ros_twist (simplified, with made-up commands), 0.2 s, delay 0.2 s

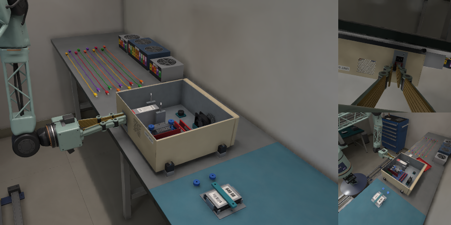R 607 499 892, 100 -1 0, 1 100 -5, 13. Base. Camera 283 -414 1512, 44 73 -52, 87 -49 5

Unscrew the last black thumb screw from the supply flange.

twist: {linear: {x: 0.000, y: 0.000, z: 0.000}, angular: {x: 1.50, y: 0.00, z: 0.00}}
gripper: {position: 0.028}
cmd_vel: {linear: {x: 0.000, y: 0.000}, angular: {z: 0.00}}
